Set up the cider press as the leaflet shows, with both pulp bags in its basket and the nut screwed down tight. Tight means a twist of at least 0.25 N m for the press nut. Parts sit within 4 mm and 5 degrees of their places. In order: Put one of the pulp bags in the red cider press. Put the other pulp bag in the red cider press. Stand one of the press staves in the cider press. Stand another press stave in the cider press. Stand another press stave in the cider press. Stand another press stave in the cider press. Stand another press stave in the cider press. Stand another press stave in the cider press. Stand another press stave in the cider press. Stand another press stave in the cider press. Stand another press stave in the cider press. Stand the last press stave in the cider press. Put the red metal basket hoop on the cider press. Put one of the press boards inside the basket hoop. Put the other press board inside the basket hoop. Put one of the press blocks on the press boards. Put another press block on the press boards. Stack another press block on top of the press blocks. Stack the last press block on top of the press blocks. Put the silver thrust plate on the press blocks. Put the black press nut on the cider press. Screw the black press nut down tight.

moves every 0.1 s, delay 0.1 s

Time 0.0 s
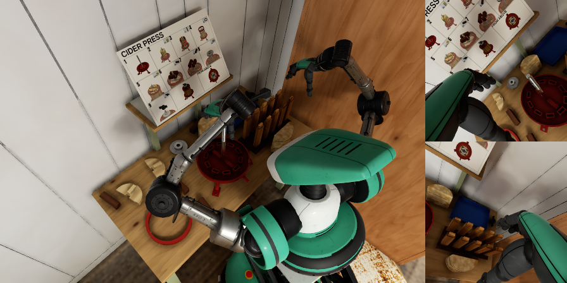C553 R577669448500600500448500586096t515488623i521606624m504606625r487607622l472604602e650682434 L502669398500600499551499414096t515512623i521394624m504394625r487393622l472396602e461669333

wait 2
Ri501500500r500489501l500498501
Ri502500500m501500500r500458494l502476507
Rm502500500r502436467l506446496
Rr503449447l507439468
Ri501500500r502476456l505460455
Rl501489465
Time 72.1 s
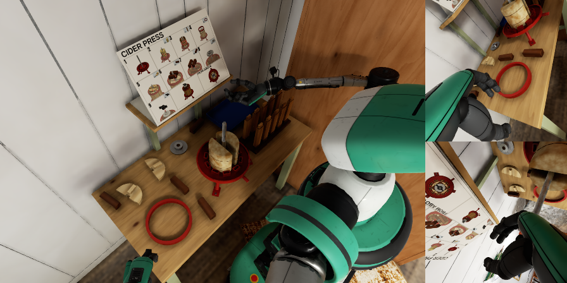C553 R511671448410456495457589487033t515523625i523571625m506571625r490541566l479539560e649661440 L446726293500599511497511401058t515490624i524417625m506417625r490460566l479461560e508643231

R498501510475510507500
R498504513469513509500
R499505514469513509500
R501508514468513509500
R502509515468514509500
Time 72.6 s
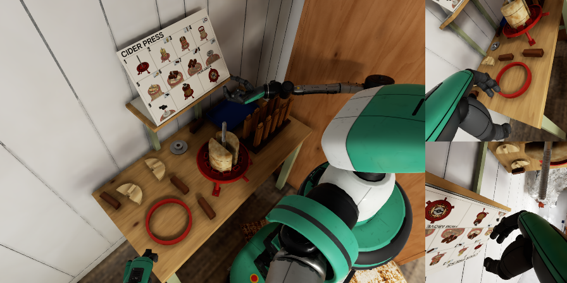C553 R511673456422453541438564455033t515523625i523571625m506571625r490541566l479539560e648670438 L446726293500599511497511401058t515490624i524417625m506417625r490460566l479461560e508643231

R503511515469514509500
R503513515469514509500
R505516515469515508500
R506517514469515508500
R507518513469515508500
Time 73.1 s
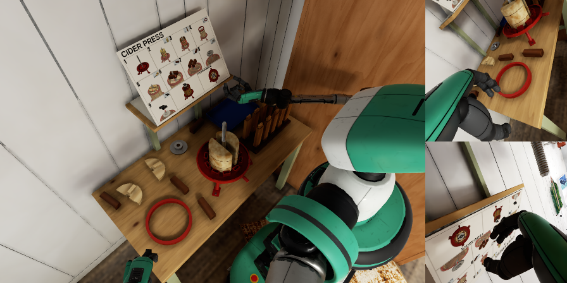C553 R514682466443477579419526448033t515523625i523571625m506571625r490541566l479539560e646681434 L446726293500599511497511401058t515490624i524417625m506417625r490460566l479461560e508643231

R508520513469516508500e495520491
R510522512470516507500e495519491
R511524510470517507500
R512525508470517507500
R513525507470517506500
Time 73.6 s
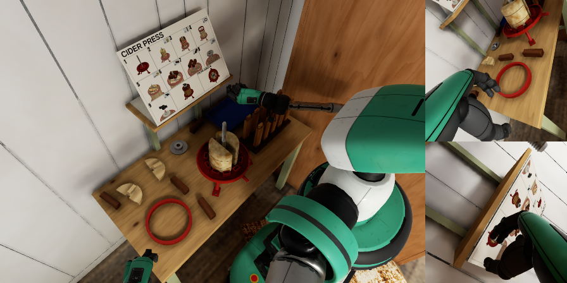C553 R520694471466515593406494466033t515523625i523571625m506571625r490541566l479539560e644690430 L446726293500599511497511401058t515490624i524417625m506417625r490460566l479461560e508643231

R515526506470518506500
R516527505470519505500
R517527503471519505500
R517526501471519504500
R518526498471519504500
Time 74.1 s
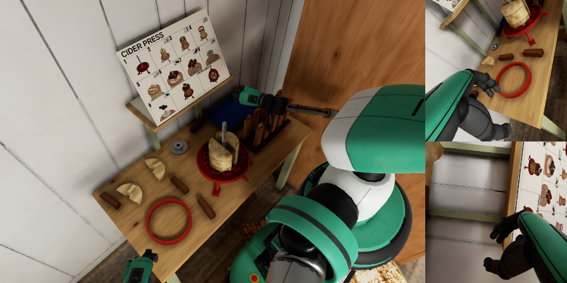C553 R530711473493564576403477510033t515523625i523571625m506571625r490541566l479539560e641696426 L446726293500599511497511401058t515490624i524417625m506417625r490460566l479461560e508643231

R520526497470519503500
R521525494470519503500
R520523493473518502500
R513515495483512501500
R505505498493505500500
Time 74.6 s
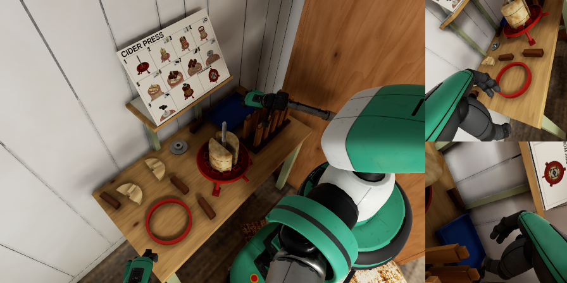C553 R539723469506589545411484543033t515523625i523571625m506571625r490541566l479539560e640700422 L446726293500599511497511401058t515490624i524417625m506417625r490460566l479461560e508643231

hold
R500499500500500500500
R502501500498501500500
R509509496488507501500
R517516491478514501500
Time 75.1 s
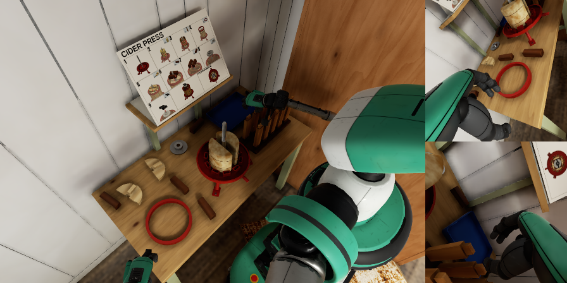C553 R540724468507593537413488548033t515523625i523571625m506571625r490541566l479539560e640700422 L446726293500599511497511401058t515490624i524417625m506417625r490460566l479461560e508643231

R522519488472518501500e502504496
R522517487473517501500
R519513488477514500500
R514508490482510500500
R507504494490505500500
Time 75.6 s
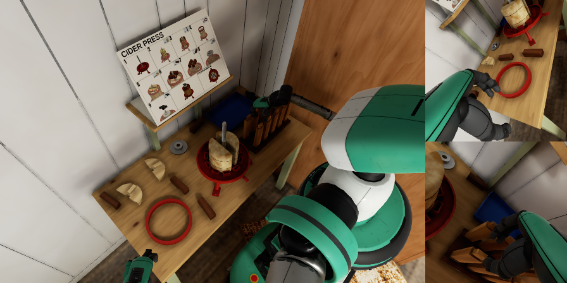C553 R550732460510599494429512569033t515523625i523571625m506571625r490541566l479539560e641702420 L447726293500599511497511401058t515490624i524417625m506417625r490460566l479461560e508643231

hold
hold
R500499501500500500500
hold
R500501500
R500510500
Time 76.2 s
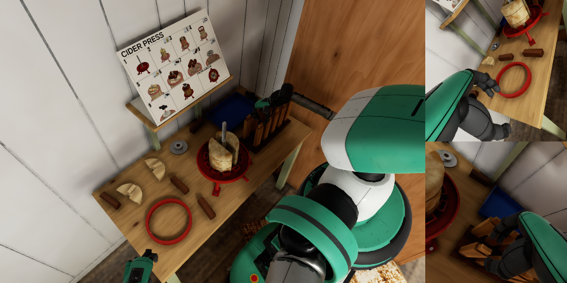C553 R551732460510599490430514570033t515523625i523571625m506571625r490541566l479539560e641703419 L446726293500599511497511401058t515490624i524417625m506417625r490460566l479461560e508643231

R500519500499501501500
R500525500
R500526500
R500525500
R500521499
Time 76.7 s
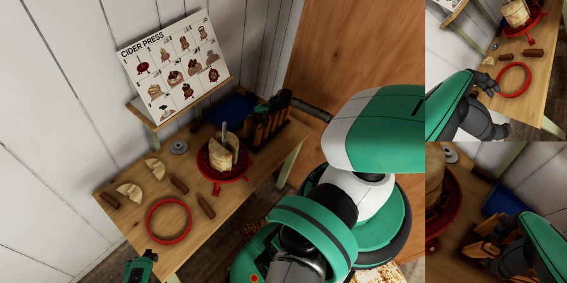C553 R551744460509599489430514570033t515523625i523571625m506571625r490541566l479539560e642705416 L446726293500599511497511401058t515490624i524417625m506417625r490460566l479461560e508643231

R500513499
hold
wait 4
R500499501
hold
hold
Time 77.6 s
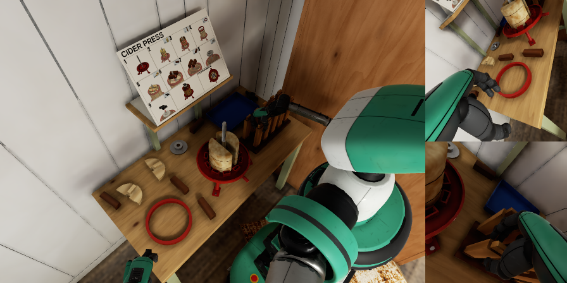C553 R551747460509599489430514570033t515523625i523571625m506571625r490541566l479539560e642706415 L446726293500599511497511401058t515490624i524417625m506417625r490460566l479461560e508643231

hold
Rt500506500i500495500m500495500
hold
Rt500506500i500495500m500495500
Rt500505500i500495500m500494500
Rt500504500i500495500m500495500
Rt500504500i500495500m500494500
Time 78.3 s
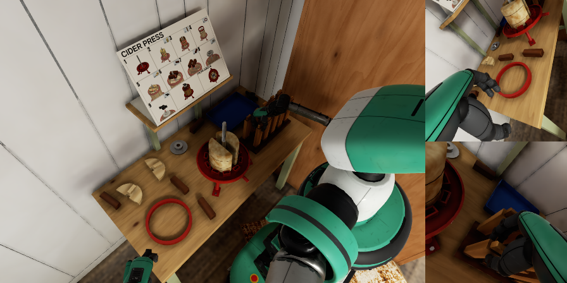C553 R551747460509599489430514570019t515530625i523564625m506563626r490541566l479539560e642706415 L446726293500599511497511401058t515490624i524417625m506417625r490460566l479461560e508643231

Rt499500500i500495500m500497500
Rt500503499i500499499m500498499
Rt501511497i499497499m500496498r500500498l500500499
Rt502518495i499495498m500494497r500500497l501500497
Rt502519494i499492497m499492496
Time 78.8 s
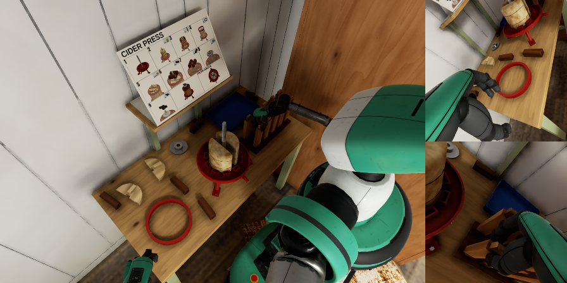C553 R551747460509599489430514570015t515531624i523561625m507561626r490541565l478540559e642706415 L446726293500599511497511401058t515490624i524417625m506417625r490460566l479461560e508643231

Ri499491497m499491496r500500497l501501497
Rt501517494r500500497l501500498
Rl500500498
Rr500500497l500500498
R501496500
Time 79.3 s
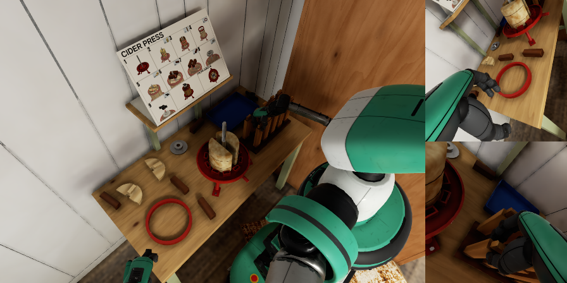C553 R551747460509599489430514570013t516533624i524561625m506561625r490540561l479540555e642706415 L446726293500599511497511401058t515490624i524417625m506417625r490460566l479461560e508643231

R501489500r500501497l500501498
R500479500
R498471500500501500500
R492465500500504500500r500501498l500501498
R483461500500509500500
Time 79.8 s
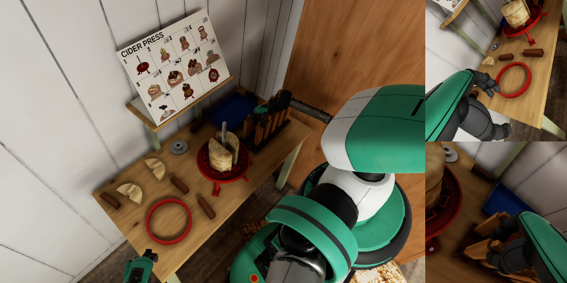C553 R550738460509599489431514571013t516533624i524561625m506561625r490541558l478541553e640704418 L447726293500599511497511401058t515490624i524417625m506417625r490460566l479461560e508643231

R472462499500514500500
R464467497501517500500r500501499
R457473495501519500500
R452480492501519500500
R449486490501518500500
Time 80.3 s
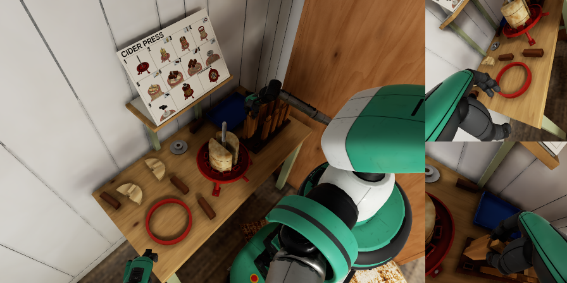C553 R534722458505599488452513587013t516533624i524561625m506561625r490543556l478542551e616704422 L446726293500599511497511401058t515490624i524417625m506417625r490460566l479461560e508643231

R447492488501517500500
R449495488501516500500
R453499487501515500500e454482495
R462501489501512500500e467480500
R473502492501508500500e478482503
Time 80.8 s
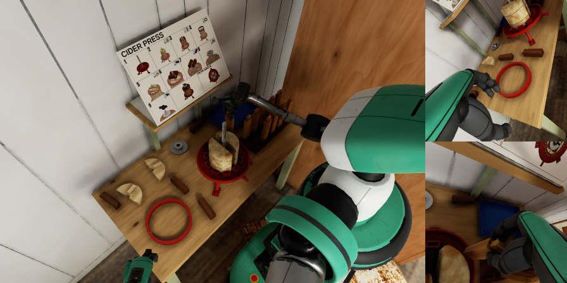C553 R506719452503599488481512597013t516533624i524561625m506561625r490543556l478542551e590696419 L446726293500599511497511401058t515490624i524417625m506417625r490460566l479461560e508643231

R485502495501504500500e488488503
R494501497
hold
R500499500499500501500
hold
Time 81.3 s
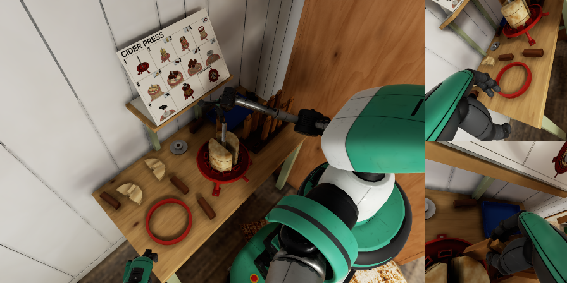C553 R502720450502599489484511598013t516533624i524561625m506561625r490543556l478542551e587693420 L446726293500599511497511401058t515490624i524417625m506417625r490460566l479461560e508643231

hold
R500507496501499501500e506502503
R500512493501498502500e511502505
R501510494501498502500e510502504
R501503498
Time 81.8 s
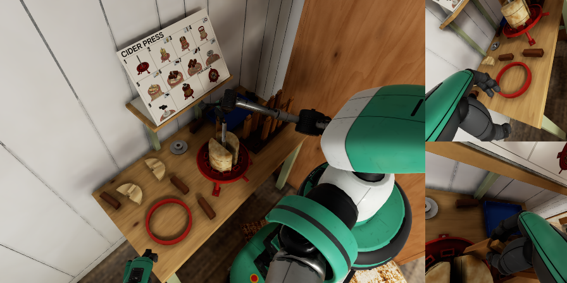C553 R502723449500599490482510598013t516533624i524561625m506561625r490543556l478542551e590693421 L446726293500599511497511401058t515490624i524417625m506417625r490460566l479461560e508643231

hold
hold
hold
hold
R501500499
R501501499
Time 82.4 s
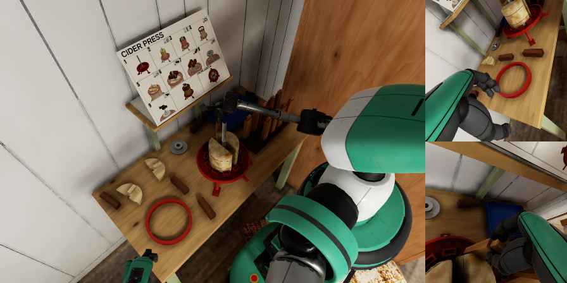C553 R502723448500599490482510598013t516533624i524561625m506561625r490543556l478542551e590694421 L446726293500599511497511401058t515490624i524417625m506417625r490460566l479461560e508643231

R500503500
R500503500
R500504500
R500504500
R500505500
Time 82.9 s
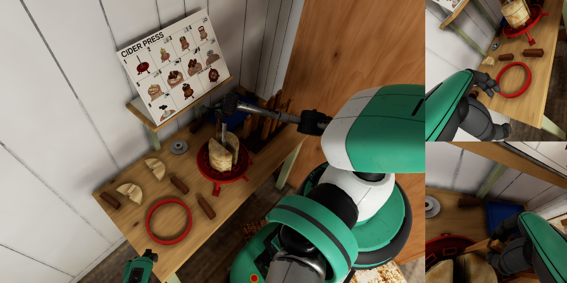C553 R502725448500599490482510598013t516533624i524561625m506561625r490543556l478542551e591694421 L446726293500599511497511401058t515490624i524417625m506417625r490460566l479461560e508643231

R500505500
R500506500
R500506500
R500506499
R501506500
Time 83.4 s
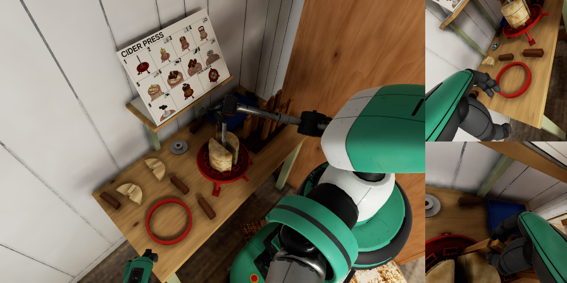C553 R502728448500599490482510598013t516533624i524561625m506561625r490543556l478542551e591695420 L446726293500599511497511401058t515490624i524417625m506417625r490460566l479461560e508643231

R501505500
R501503500
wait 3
R500500500t500516495i498490497
hold
hold
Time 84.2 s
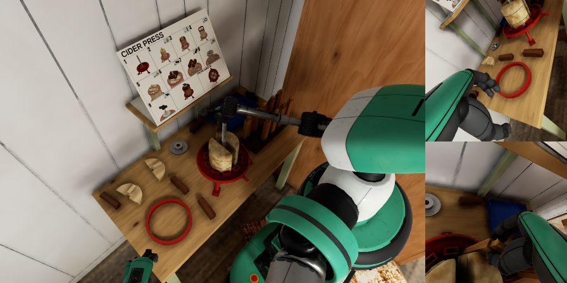C553 R502729448500599490482510598013t515532624i523561625m506561625r490543556l478542551e591696420 L446726293500599511497511401058t515490624i524417625m506417625r490460566l479461560e508643231

hold
R500500500
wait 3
Rt500512497i499493498m500494498
Rt500503499i500498499m500498499
Rt500499500i500501500m500501500
Rt500499500i500502500m500502500
Rt500499500i500502500m500502500
Rt500498500i500502500m500503500
Rt500494500i500506500m500506500r500499502l500499501
Rt500494500i500506500m500507500r500499504l500498504
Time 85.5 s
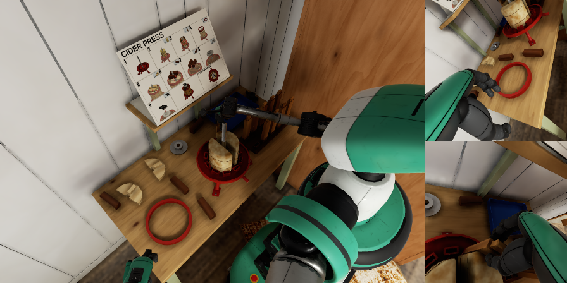C553 R502729448500599490482510598025t515527625i523566625m506567625r490542557l478541551e591696420 L446726293500599511497511401058t515490624i524417625m506417625r490460566l479461560e508643231

Rm500505500l501497504
Rr500499506l501499505
hold
Rr499500504l500500503
R500498500r500500502
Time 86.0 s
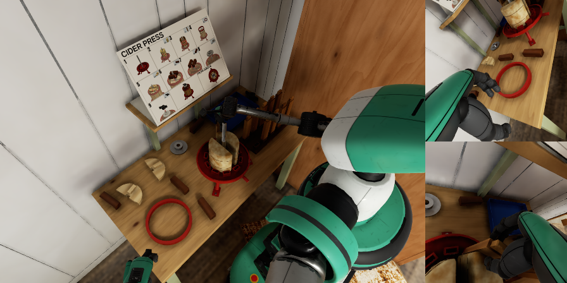C553 R502729448500599490482510598031t515524624i523569625m506570626r490541563l479539557e591696420 L446726293500599511497511401058t515490624i524417625m506417625r490460566l479461560e508643231

R500493500r500500502l500500502
R500486500
R500478500
R500473500
R500475500r500499501
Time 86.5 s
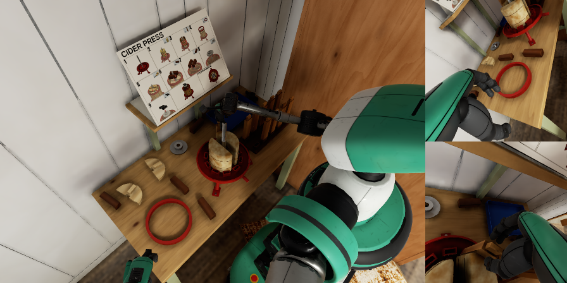C553 R502721448500599490482510598031t515524624i523569625m506570626r490541565l478539559e590693421 L446726293500599511497511401058t515490624i524417625m506417625r490460566l479461560e508643231

R502482501500499500500
R507488503500498500500
R513493505501496500500
R520499507501494500500
R526505509501492500500
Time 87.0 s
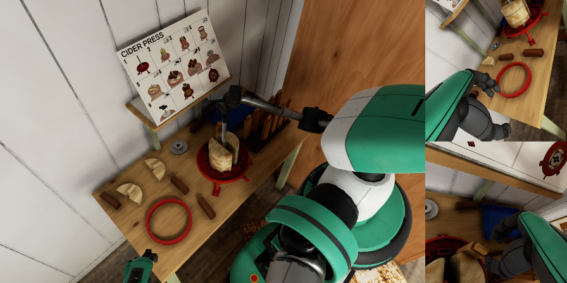C553 R507716450500600491477509597031t515524624i523569625m506570626r490540566l478539559e594693424 L446726293500599511497511401058t515490624i524417625m506417625r490460566l479461560e508643231

R535511513501490500500
R542515516502488500500
R547517518502487500500e559505510
R548517518502486500500e561500509
R549515518502486500500e562495506
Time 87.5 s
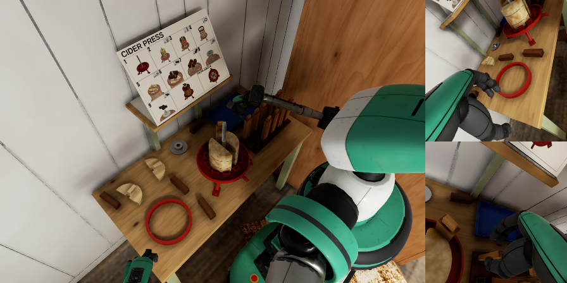C553 R530724459501600495455505589031t515524624i523569625m506570626r490540566l478539559e620697428 L447726293500599511497511401058t515490624i524417625m506417625r490460566l479461560e508643231

R549513518502486500500
R550511518502486501500
R550511518501486501500
R547510517501486501500
R541509515501488501500
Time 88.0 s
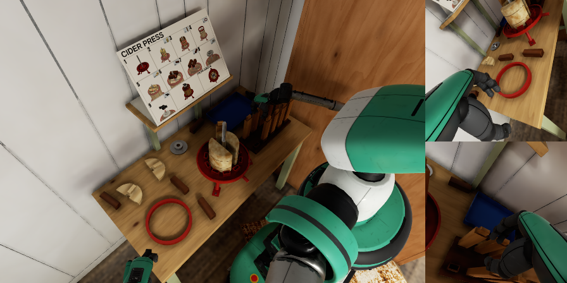C553 R553729467501600498436502577031t515524624i523569625m506570626r490540566l478539559e651688428 L447726293500599511497511401058t515490624i524417625m506417625r490460566l479461560e508643231

R531507512501491501500
R521504508501494500500
R510502504
R503500501500499500500
R500500500
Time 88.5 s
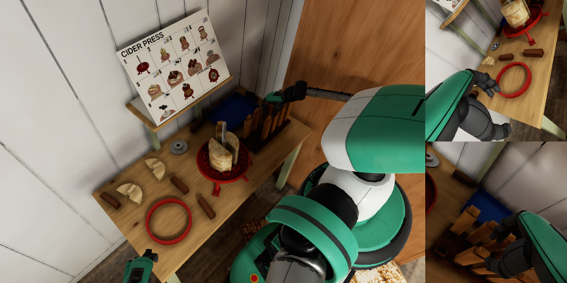C553 R562731471500600500429500571031t515524624i523569625m506570626r490540566l478539559e661679427 L446726293500599511497511401058t515490624i524417625m506417625r490460566l479461560e508643231

hold
hold
hold
R501501500
hold
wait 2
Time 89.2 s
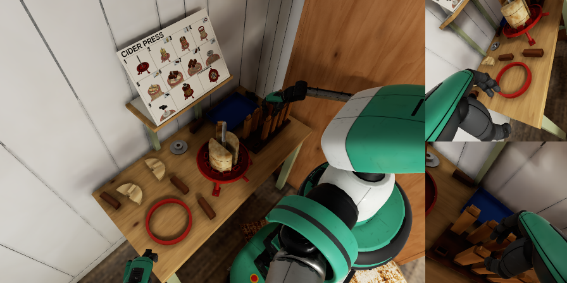C553 R562732471500600500429500571031t515524624i523569625m506570626r490540566l478539559e661679427 L446726293500599511497511401058t515490624i524417625m506417625r490460566l479461560e508643231

R500510500t500501500m500499500
R500519500500500501500t501506499i500498499m500497499r500500499
R500524499t500502500i501498500m500497500r500501500
R500520500t500505499i500498500m500497499r500500499
R500513499t500499500i500500501m500499500r499500500
hold
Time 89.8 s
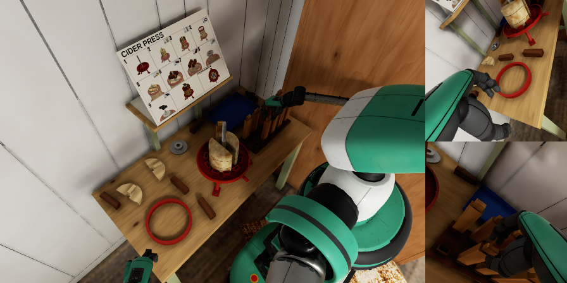C553 R562741471499600500429500571024t515528624i524567625m506567625r490540566l478539559e660683425 L446726293500599511497511401058t515490624i524417625m506417625r490460566l479461560e508643231

Rm500501501
hold
Rr501500500
hold
R500499501
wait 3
Rt500504500i500493499m500494499
hold
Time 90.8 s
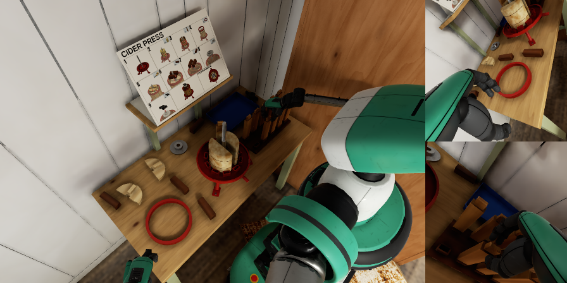C553 R562741471499600500429500571026t515527624i523568626m506568626r490540566l478539559e660683426 L446726293500599511497511401058t515490624i524417625m506417625r490460566l479461560e508643231

Ri500494500m500494500
Rt500503500i500496500m500496500
Rt500503500i500496500m500496500
Rt500503500i500495500m500495500
Rt500504500i500495500m500495500
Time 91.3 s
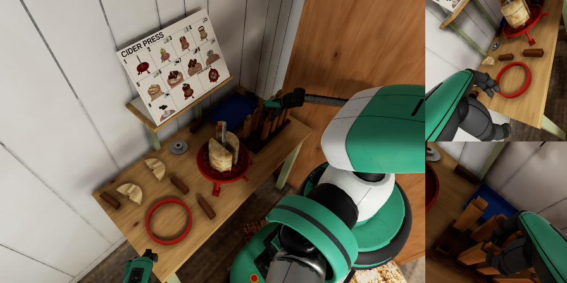C553 R562741471499600500429500571011t515532624i524558625m506558625r490540566l478539559e660683426 L446726293500599511497511401058t515490624i524417625m506417625r490460566l479461560e508643231

Rt500504500i500495500m500495500
Rt500499500i500497500m500495500
Rt500505499i499497499m500498499
Rt501513496i499495498m500496497r500500497l501500498
R500500500t502520493i498493497m499495496
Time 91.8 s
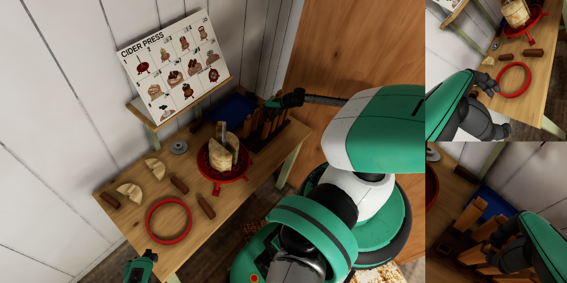C553 R562741471499600500429500571007t515532625i523554626m506554626r490540566l478539559e660683426 L446726293500599511497511401058t515490624i524417625m506417625r490460566l479461560e508643231

Rt502518494m499494496r500500497l501500497
Ri498491496m499491496r500500497
Rl500500498
Rr500500497l500500498
hold
R500495500m500492496r500500497l500501498
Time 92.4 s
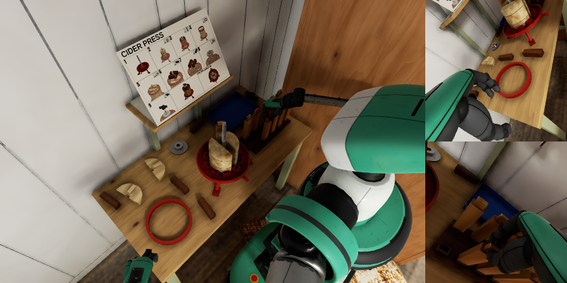C553 R562741471499600500429500571005t515535624i523554625m506554625r491540560l479540555e660683426 L446726293500599511497511401058t515490624i524417625m506417625r490460566l479461560e508643231

R500487500
R499475500t501517494r499501498l500501498
R498463500
R495453500
R490447500r500501499l500501499
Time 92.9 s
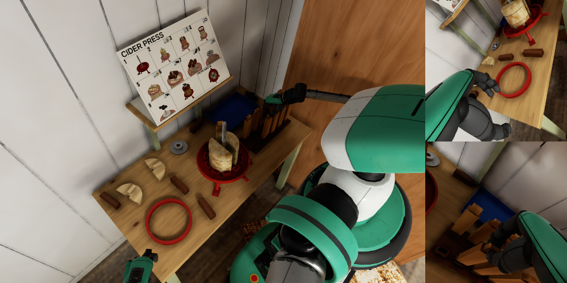C553 R562730471499600500429499571005t515535624i523554625m507554625r490541558l479541552e661678428 L446726293500599511497511401058t515490624i524417625m506417625r490460566l479461560e508643231

R484446500
R478446500
R473448499499500499500r500502499
R469451499
R464454498
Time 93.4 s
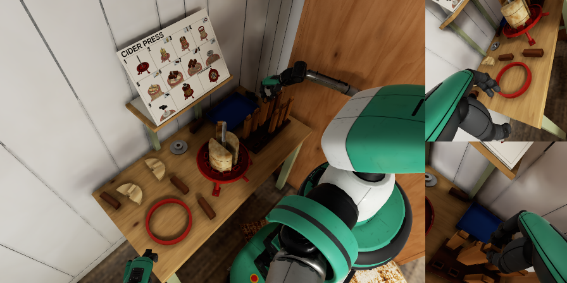C553 R552703471500600499429500570005t515535624i523554625m507554625r490542556l478542551e646680435 L447726293500599511497511401058t515490624i524417625m506417625r490460566l479461560e508643231

R460458497
R456463495
R452470492501500500500
R449477489
R447484485501500501500
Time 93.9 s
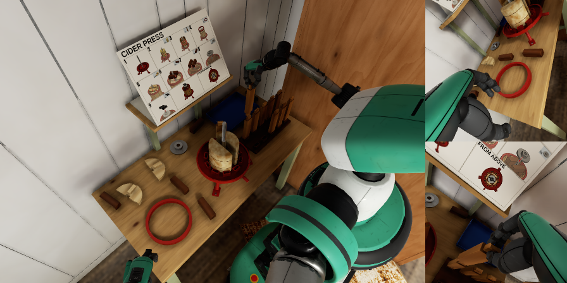C553 R530684468501600500429501570005t515535624i523554625m507554625r490543556l478542551e617678440 L446726293500599511497511401058t515490624i524417625m506417625r490460566l479461560e508643231

R447487481501500502500
R448486478502500502500
R451484476502501503500e458485492
R454482474
R459486475501500503500
